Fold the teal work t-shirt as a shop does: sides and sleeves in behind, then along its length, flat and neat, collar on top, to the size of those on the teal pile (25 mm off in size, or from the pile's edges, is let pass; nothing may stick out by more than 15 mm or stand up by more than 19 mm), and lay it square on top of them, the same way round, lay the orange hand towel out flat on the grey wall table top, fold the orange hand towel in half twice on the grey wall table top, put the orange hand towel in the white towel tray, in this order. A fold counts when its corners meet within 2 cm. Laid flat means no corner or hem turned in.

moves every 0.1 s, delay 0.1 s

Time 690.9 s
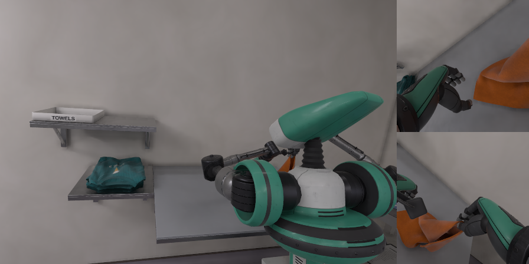C511 R637578541491597523464476590000t515538625i522551626m501550626r487547621l472549609e713578467 L589615533499600501539501408052t515486624i521419625m504419625r487419622l472417609e523582472

L511533502500497500500t500501500e511514500
L508532501
L505525501
L503517500
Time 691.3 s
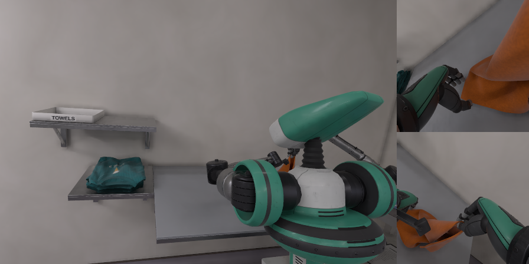C511 R637578541491597523464476590000t515538625i522551626m501550626r487547621l472549609e713578467 L593628534499600501543501410052t515486624i521420625m504420625r487419622l472417609e528587473

L501508500
hold
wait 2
L500501500
L500503500
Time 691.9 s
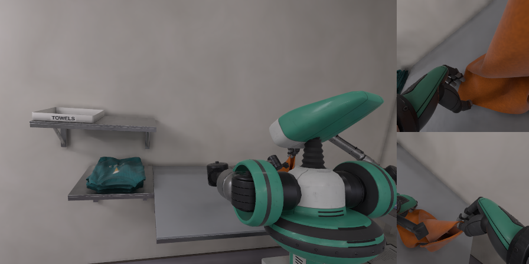C511 R637578541491597523464476590000t515538625i522551626m501550626r487547621l472549609e713577467 L594631534499600501543501410052t515487624i521420625m504420625r487419622l472417609e529589472

L500504500
L500504499
L500504499
hold
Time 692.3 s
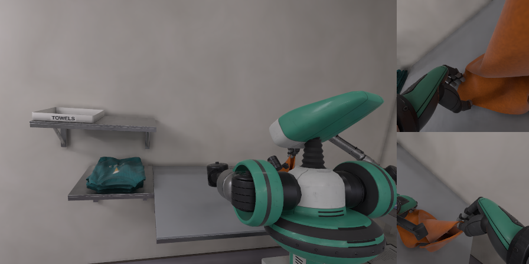C511 R637578541491597523464476590000t515538625i522551626m501550626r487547621l472549609e713577467 L594632534499600501543501410052t515487624i521420625m504420625r487419622l472417609e529590472

L500504500
hold
Li500499500
hold
L500503499
hold
Lt500501500
hold
L500504500
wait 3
Lt500498500i500503500m500503500r500503500l500503500
Lt501494500m500501500r500506500l500506500
Lt501486499i500507500m500503500
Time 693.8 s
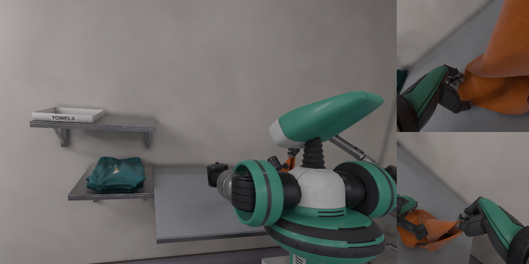C511 R637578541491597523464475590000t515538625i522551626m501550626r487547621l472549609e713577467 L594633535499600501543502410052t515486624i521420625m504420625r487419622l472418609e529590472

L500503499t502481497i500509499m500504499r500504500l500504500
Lt501480496i500511498m500506499r500504500l500503500
Li500510498m500507499r500505500l500505500
Lt500495499i500506499m500506500r500506500l500505500
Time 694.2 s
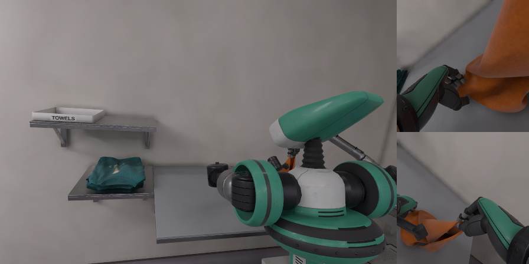C511 R637578541491597523464476590000t515538625i522551626m501550626r487547621l472549609e713578467 L594633534499600501543502410028t516469622i521428624m504424624r487425622l472424609e529590472

L500503499t500500501i500503500r500506500l500505500
Lt500504502i500500501m500502501l500504500
Lt499505502r500504500l500504500
L500504500t499505502
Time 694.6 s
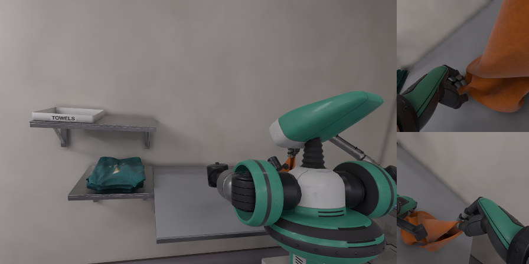C511 R637578541491597523464475590000t515538625i522551626m501550626r487547621l472549609e713577467 L594633535499600502543502410018t516465621i521433624m504430624r487432622l472430609e529590472

Lt499505502i500499501r500501500l500501500
L500504499t499506502m500501501r500498500l500498500
Lt500502501i500498501m500499501r500501500l500501500
Lt500496499i500501500m500501500l500502500
Lt501492498i500503499m500502499
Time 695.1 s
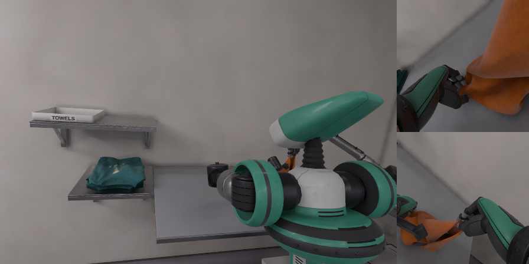C511 R637578541491597523464475590000t515538625i522551626m501550626r487547621l472549609e713577467 L594633535499600502543502410022t515469623i521434625m504431625r487434622l472432609e529590472

L499504500t501491498i500504500
Lt501487496i500507499m500504500r500501500
L500503499t502484494i500510498m500505499l500501500
Lt502481491i499512496m500507498r500502500l500502500
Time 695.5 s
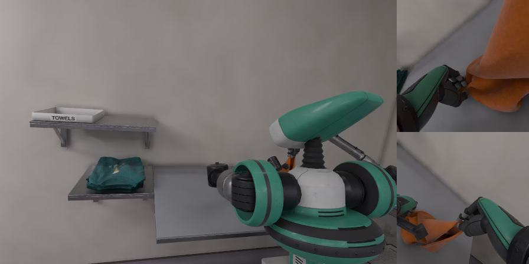C511 R637578541491597523464476590000t515538625i522551626m501550626r487547621l472549609e713577467 L594633535499600502543502410007t516458621i521438624m504434624r487436622l472434609e529590472

Lt502484493i499511497m500506499r500503500l500503500
L500503499t502487494i499511496m500505499l500503500
Lm500504499r500503500
L499504499t502490496i500511497m500504500r500503500l500503500
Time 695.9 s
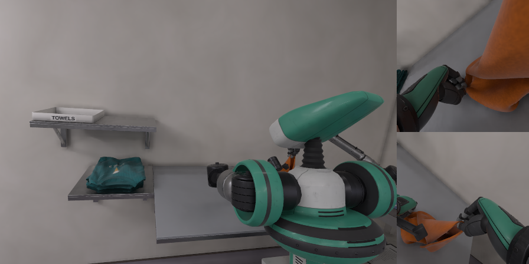C511 R637578541491597523464475590000t515538625i522551626m501550626r487547621l472549609e713577467 L594633535499600502543502410000t516449618i520441623m504440623r487439622l472437609e529590472

Lt502489495i500512496r500503500l500503500
Lt502488494i500513496m501504499r500503500
Lt502486493i499514495m501505499r500503500l500503500
Lt502485492
Li499515494m500505498
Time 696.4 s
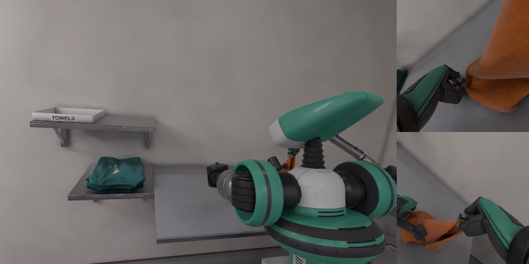C511 R637578541491597523464475590000t515538625i522551626m501550626r487547621l472549609e713577467 L594633535499600502543502410000t517449618i521442624m504442623r487443622l472440609e529590472

L500504499t503485492i499516494m500505498r500502500l500502500
Lt503486493
hold
Lm500504499
Lt503486492i500517494r500501500l500501500
Lm500505498
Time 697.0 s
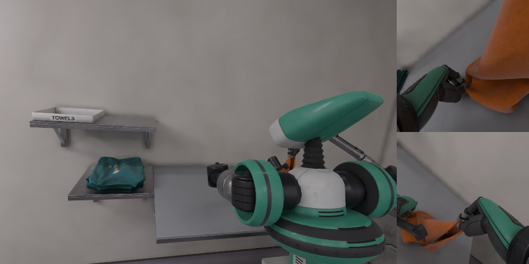C511 R637578541491597523464475590000t515538625i522551626m501550626r487547621l472549609e713577467 L594633535499600502543502410000t515446618i520441625m504444623r487445622l472443609e529590472

Lt504485492
Li498517493m500505498r500501500l500501500
hold
L500503499t503484491r500501500
L499501499m501505498l500501500
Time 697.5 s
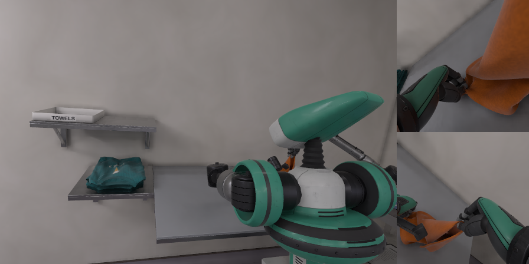C511 R637578541491597523464475590000t515538625i522551626m501550626r487547621l472549609e713577467 L594633535499600502543502410000t515446619i521443625m504446623r487447622l472445609e529590472

R500499500 L498497499i499518493
R500498500 L497491499500501500500
R500497500 L495484499
R499496500 L493478498501502501500m500505498r500501500
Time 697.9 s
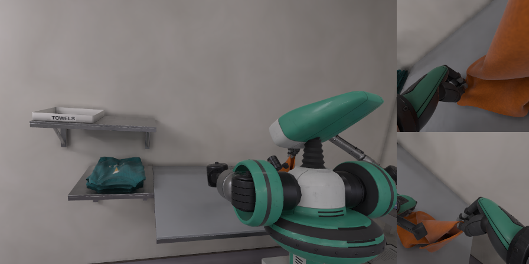C511 R637578541491597523464476590000t515538625i522551626m501550626r487547621l472549609e713577467 L593631534499600502542502409000t515446619i522443625m504446623r487447622l472445609e528590472

R500500499 L501503500500500500500t500510506i499504500m500501502r500505500l500505500
Lt500509506i499505500m500502502r500506500
R501502500 L504512500t500509504i499506499m500503501r500501500l501501500
Lt500499499i499508497m500502499
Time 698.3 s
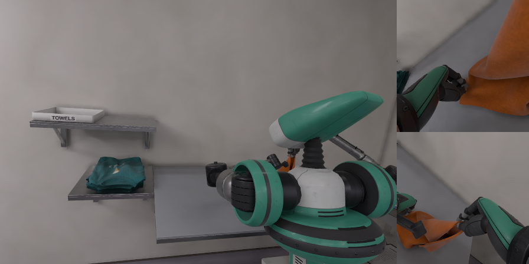C511 R637578541491597523464476590000t515538625i522551626m501550626r487547621l472549609e713577467 L593631534499600502542502409000t515451622i522443627m504447625r487451622l472449609e528590472

Lt502484492i498514494m500505497
Lt504472486i498519492m501507496
Lt504472485i498520491m501508496
hold
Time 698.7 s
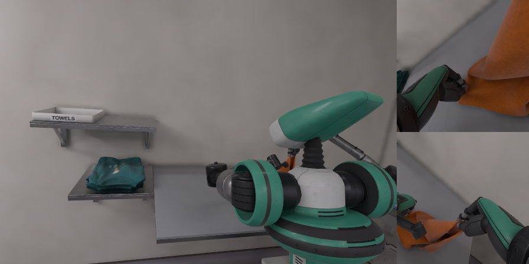C511 R637578541491597523464475590000t515538625i522551626m501550626r487547621l472549609e713577467 L593630534499600502542502409000t514450622i520444626m504449625r487450622l473447609e528590472

hold
hold
Li495517492
Lt504477486
